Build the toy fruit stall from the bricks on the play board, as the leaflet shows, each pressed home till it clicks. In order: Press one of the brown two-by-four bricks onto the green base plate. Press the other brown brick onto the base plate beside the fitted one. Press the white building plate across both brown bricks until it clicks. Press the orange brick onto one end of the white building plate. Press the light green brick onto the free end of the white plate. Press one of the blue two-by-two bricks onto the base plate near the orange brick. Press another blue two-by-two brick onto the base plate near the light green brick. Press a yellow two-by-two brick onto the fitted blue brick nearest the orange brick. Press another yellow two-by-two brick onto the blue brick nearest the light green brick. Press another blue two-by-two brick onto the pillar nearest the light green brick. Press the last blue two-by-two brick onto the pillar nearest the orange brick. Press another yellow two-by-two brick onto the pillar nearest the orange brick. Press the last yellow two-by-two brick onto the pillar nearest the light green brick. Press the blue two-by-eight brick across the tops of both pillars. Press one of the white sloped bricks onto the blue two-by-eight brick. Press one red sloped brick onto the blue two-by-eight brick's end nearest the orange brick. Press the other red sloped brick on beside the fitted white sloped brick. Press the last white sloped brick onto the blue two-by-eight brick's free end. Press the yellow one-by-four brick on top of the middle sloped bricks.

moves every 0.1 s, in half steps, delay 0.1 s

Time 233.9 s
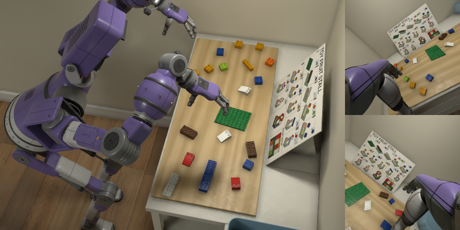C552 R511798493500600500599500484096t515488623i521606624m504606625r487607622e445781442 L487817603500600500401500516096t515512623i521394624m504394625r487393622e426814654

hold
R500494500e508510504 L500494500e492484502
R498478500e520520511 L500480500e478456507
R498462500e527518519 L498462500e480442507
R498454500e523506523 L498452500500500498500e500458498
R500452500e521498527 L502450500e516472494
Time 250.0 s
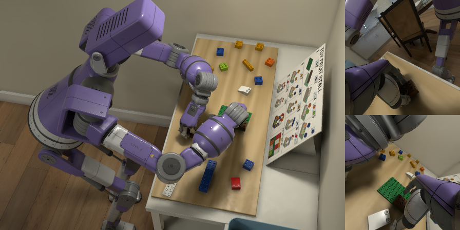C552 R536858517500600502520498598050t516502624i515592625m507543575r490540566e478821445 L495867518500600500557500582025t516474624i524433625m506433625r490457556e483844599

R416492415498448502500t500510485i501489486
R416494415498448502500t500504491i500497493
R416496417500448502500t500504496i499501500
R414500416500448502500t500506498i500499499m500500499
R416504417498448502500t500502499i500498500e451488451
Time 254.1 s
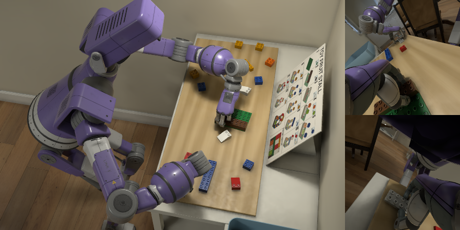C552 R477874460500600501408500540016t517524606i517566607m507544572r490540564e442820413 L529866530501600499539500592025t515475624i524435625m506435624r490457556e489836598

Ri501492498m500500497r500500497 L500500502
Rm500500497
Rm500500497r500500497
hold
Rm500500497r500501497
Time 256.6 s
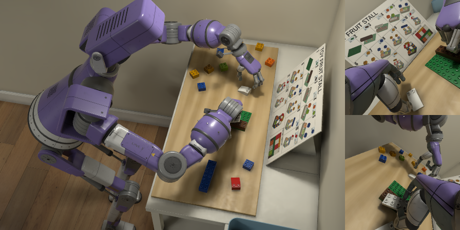C552 R535861526500600500531500595016t518525607i517566608m507545563r489543556e480823450 L559856572500600500414500551054t515488624i524419625m506419625r490460566e479832622

R504506504 L553506575502430500500
L553506575502430500500
L553506573502430500500
L551506573502430500500e530480470
L551506573502430500500
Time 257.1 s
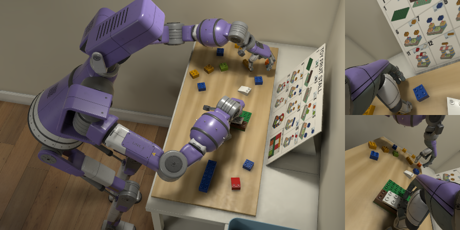C552 R537863528501600500539499592016t518525607i517566608m507545563r489543556e480824450 L574858592499600500401499486054t515488624i524419625m506419625r490460566e483830617

L546508563502430500500
L537510550502432500500
L526512536502440500500
L515512521502456500500
L509508509502474500500
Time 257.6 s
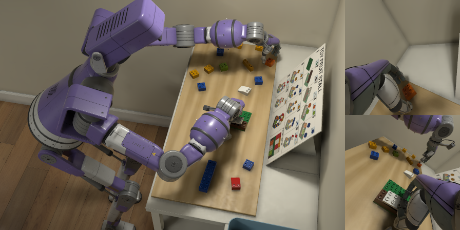C552 R537863528501600500539499592016t518525607i517566608m507545563r489543556e480824450 L585860609499600499429499430054t515488624i524419625m506419625r490460566e493822604

hold
hold
Rt499505497
hold
hold
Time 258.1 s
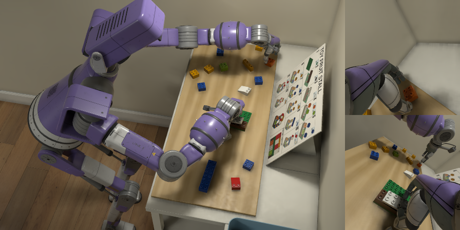C552 R537863528501600500539499592016t518525607i517566608m507545563r489543556e480824450 L586861610500600500437500422054t515488624i524419625m506419625r490460566e495820600

R500496500 L502516500t500499500m500501500
R500496500500500504500 L504530498t501490499i500505500m500505499r500500499
R504506502505496520500 L504530498t500498500i500502500m500502500r499500500
R506516502510494533500 L502522500t501493499i500504499m500504499r500500499
R504516502510496525500 L500514502t501482497i499510499m500510498r500500498
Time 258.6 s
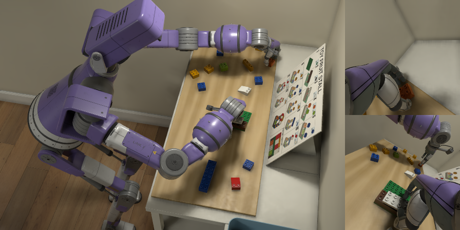C552 R537864528491600503537501593016t518525607i517567608m507545563r489543555e481824452 L587866610499600500437500422046t515483624i524422625m506422625r490460566e496821598

R500514502 Lt500501500i500501500m500501500r500500501
R498508500500500500500 Lr500500501
Lt499512502
Lt500505500
Lt500501500
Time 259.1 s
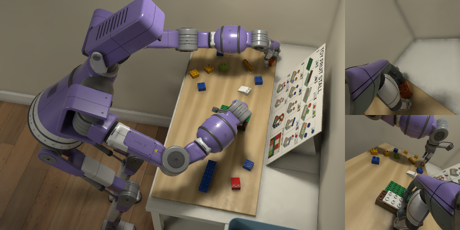C552 R537865528484599506536500593016t518525607i517567608m507545563r489543556e482825456 L587867610499600500437500422046t515484624i523423625m506423625r490460566e495821598

R500500500500500500500
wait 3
Rt498504498i501493497 Lt500498500i500501500m500501500
R500502500t499502499i500497499 Lt500493500i500507500m500507500
R498506500t500499500i500501500 Lt500488500i500512500m500512500
Lt500489500i500512500m500512500
Rt500497500i500502500 Lt500490500i500512500m500512500
Rt500497500i500503500 Lt501493498i499503499m500503498r500500499
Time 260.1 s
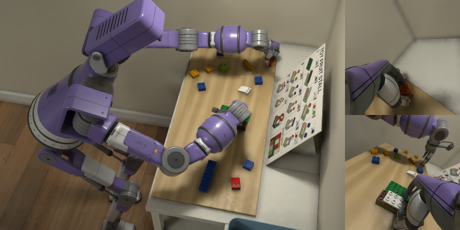C552 R537866528484599506536500593017t517524607i517568608m507545563r489543556e482825456 L587867610500600500437500422028t515476625i524433626m506432626r490460566e495821598

Rt499495500i499506500m500500501r500500501 Lt502479493i498509497m499508496r500500497
Rt499494500i499509500m500499505r500498505 L500502498t504466486i498514494m499513492
Ri499507500m500499506r501497506 Li498515494m499514493r500500497
R500500500m500500506r501497507 Lt503466487i498519494m500517493r500500497
Rm500500506r501499506 Lt503467487
